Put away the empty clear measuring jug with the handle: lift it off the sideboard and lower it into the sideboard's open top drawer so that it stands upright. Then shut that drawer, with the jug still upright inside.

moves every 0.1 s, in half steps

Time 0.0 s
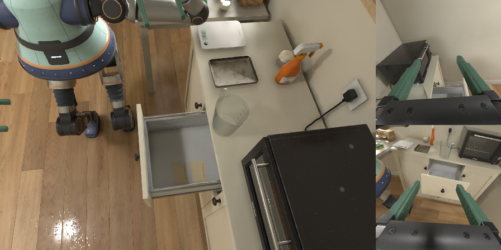C565 R378666330592533520523494403080e294693363 L489612372528517406404510473080e515659438

hold
L505510499503500502500
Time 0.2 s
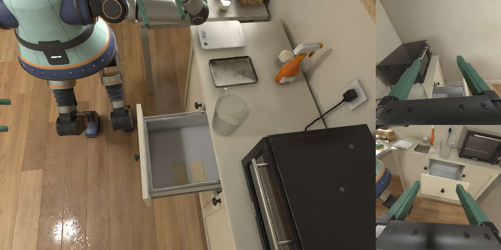C565 R378666330592533520523494403080e294693363 L489612372528517406404510473080e515659438

L516526496510498503494
L530544493517498506500
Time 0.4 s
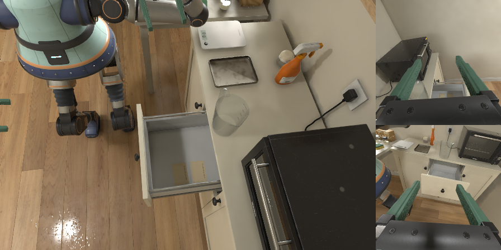C565 R378666330592533520523494403080e294693363 L492616372529522407404510473074e515660438

L541560490524498507494
L548570487527496509500
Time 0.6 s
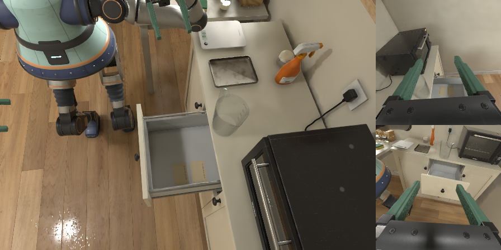C565 R378666330592533520523494403080e294693363 L497623371528532409404509473069e514664436

L552576487529494510495
L553580490532496510500e492532514
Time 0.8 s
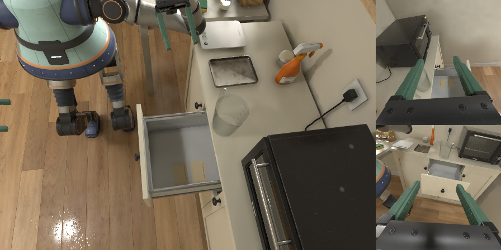C565 R378666330592533520523494403080e294693363 L503631369528543414404509473064e513669435

L553582490533496511495e494524534
L553578490532494510500e494514529
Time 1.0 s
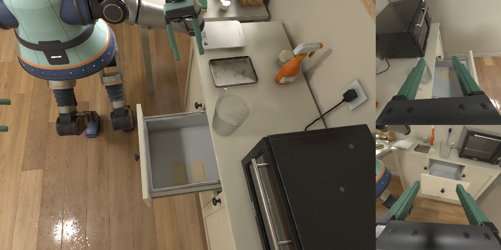C565 R378666330592533520523494403080e294693363 L508640368527554421404508472059e512672438

L552580487532494510496e495510523
L552582487530496511500e496506526
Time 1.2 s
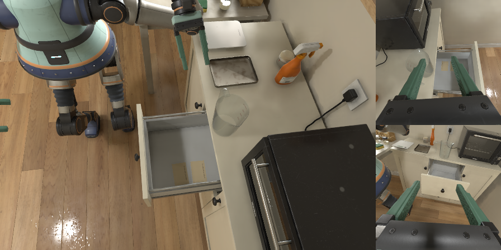C565 R378666330592533520523494403080e294693363 L514649366526564428404508472055e512673441

L552582487529496510496
L553584485530496509500
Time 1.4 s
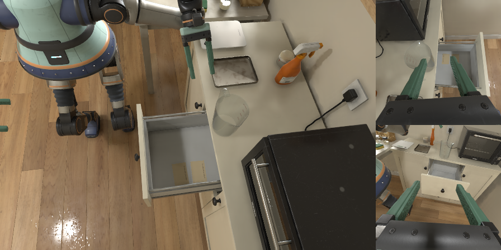C565 R378666330592533520523494403080e294693363 L520658365525573436404507471051e511674443

L550584479527496509500
L545578476522496506500
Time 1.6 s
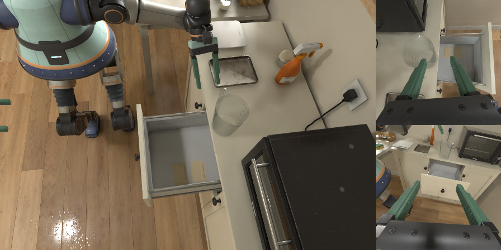C565 R378666330592533520523494403080e294693363 L526668363523580444405506471051e511673443

L533568476514498504500
L523552477508498502500
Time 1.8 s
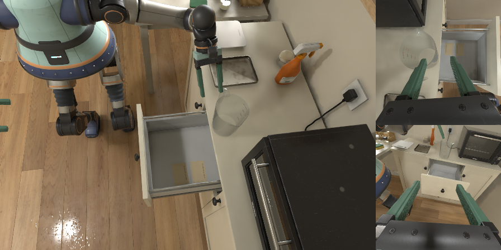C565 R378666330592533520523494403080e294693363 L529675360522583449405507470051e512673444

L515536479
L508520486
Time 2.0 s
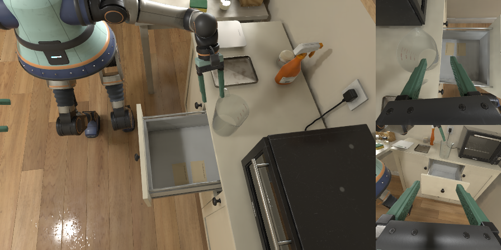C565 R378666330592533520523494403080e294693363 L530678358522583449405507470051e512673444

L501508494500500500500
hold
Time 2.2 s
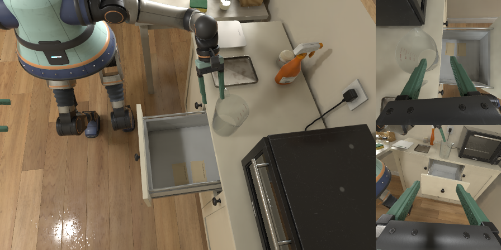C565 R378666330592533520523494403080e294693363 L530679357522583449405507470051e512673444

hold
L500502500500500500495
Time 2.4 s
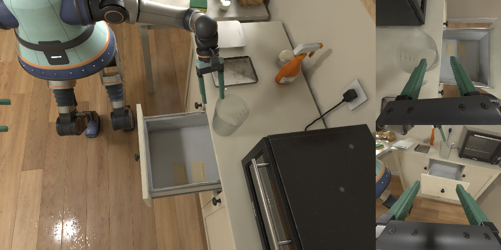C565 R378666330592533520523494403080e294693363 L530679357522583449405507470051e512673444

L504512493
L508524484500500500495
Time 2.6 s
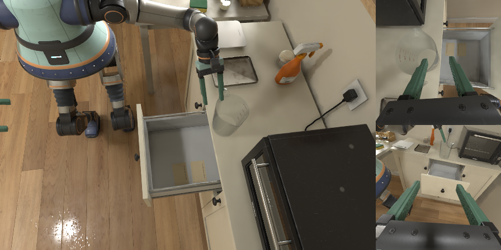C565 R378666330592533520523494403080e294693363 L531681356522583449405507470042e512673444

L513536475
L515542472500500500496
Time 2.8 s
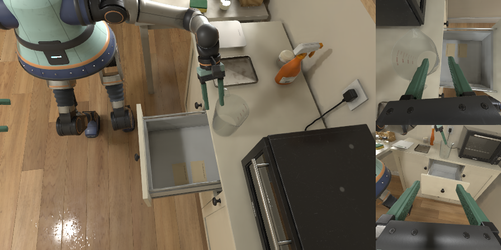C565 R378666330592533520523494403080e294693363 L532685353522584450405507470038e512673444

L515542472
L514540473
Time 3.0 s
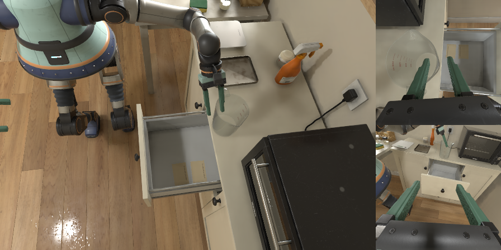C565 R378666330592533520523494403080e294693363 L534690350522584450405507470038e512672444

L511532478
L508522486
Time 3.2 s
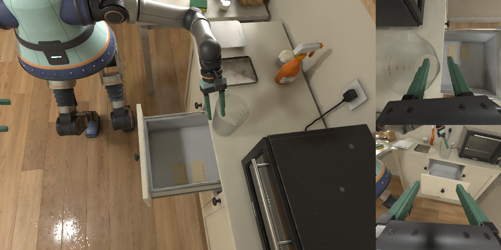C565 R378666330592533520523494403080e294693363 L535693348522584450405507470038e512671443

L505512491
L502504497498500499497
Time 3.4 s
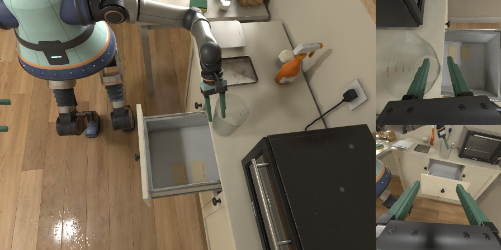C565 R378666330592533520523494403080e294693363 L536694348522583450405507470038e512671443

hold
L499500502500500500465
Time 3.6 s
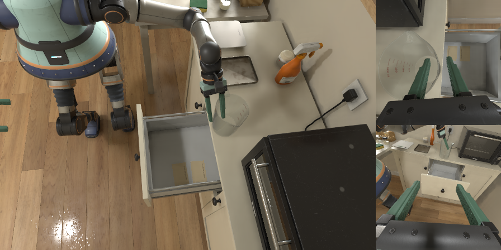C565 R378666330592533520523494403080e294693363 L536694348522583449405507470031e512672443

hold
hold
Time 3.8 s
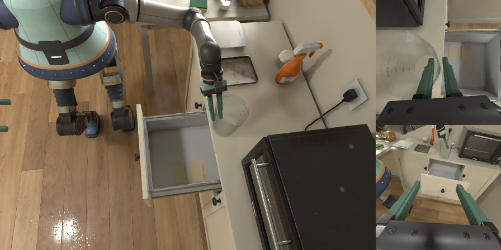C565 R378666330592533520523494403080e294693363 L536694348522583449405507470013e512672443

hold
hold
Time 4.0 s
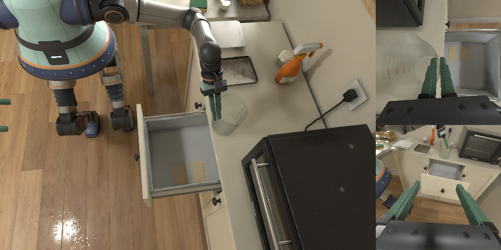C565 R378666330592533520523494403080e294693363 L536694348522583449405507470007e512671443

hold
L500498500
L500490500
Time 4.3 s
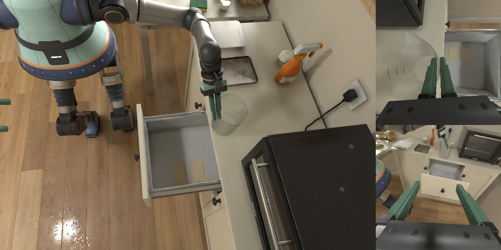C565 R378666330592533520523494403080e294693363 L536694348522583450405507470006e512671443

L501480498
L501466498
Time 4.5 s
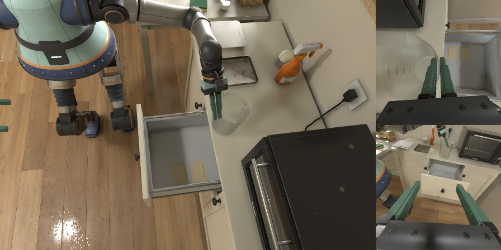C565 R378666330592533520523494403080e294693363 L536691347522583449405507470006e512670443

L500458500
L499460502
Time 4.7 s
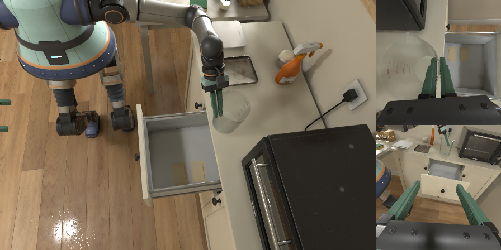C565 R378666330592533520523494403080e294693363 L536686348522583449405507470006e513668442

L499470502
L500484500
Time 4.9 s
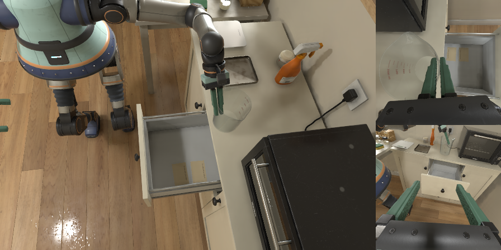C565 R378666330592533520523494403080e294693363 L536684348522583449405507470006e513666442

hold
hold
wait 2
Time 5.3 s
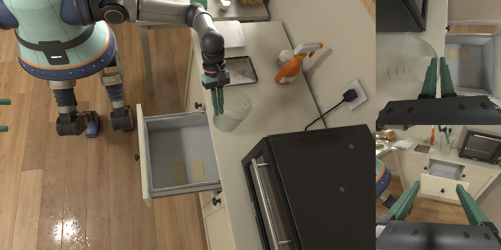C565 R378666330592533520523494403080e294693363 L536684348522583449405507470006e514665442

Le499508495
Le497518489
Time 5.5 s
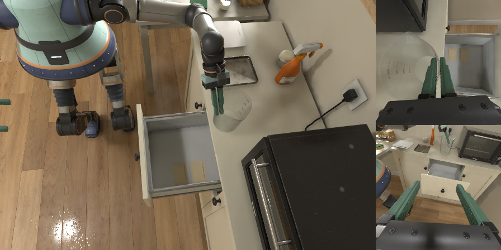C565 R378666330592533520523494403080e294693363 L536684348522583449405507470006e513666441

Le497522486
Le497524486
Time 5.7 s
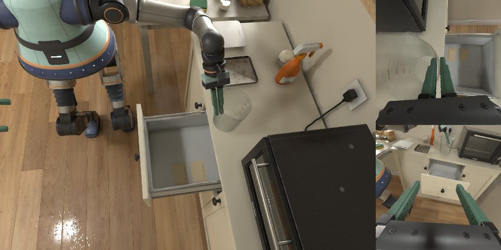C565 R378666330592533520523494403080e294693363 L536684348522583449405507470006e513668440

Le496524484
L493498496500494500500
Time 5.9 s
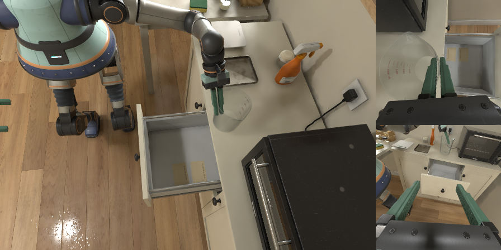C565 R378666330592533520523494403080e294693363 L536684348522583449405507470006e513671438

L484500492500486500500
L472498488501478498500
